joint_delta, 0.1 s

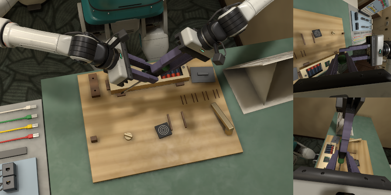R joints 95 42 -90 106 -63 53 -33, 440 10 999, 0 71 -71, 100 0 0, 32. L joints 98 48 -91 106 -56 57 51, 441 32 1019, -1 -71 -71, 0 -71 71, 29. Torso joints 322. Base. Camera 957 -140 1904, -43 12 -89, 21 98 3

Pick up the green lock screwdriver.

R500500500500500500500514 L500500500500500500500490
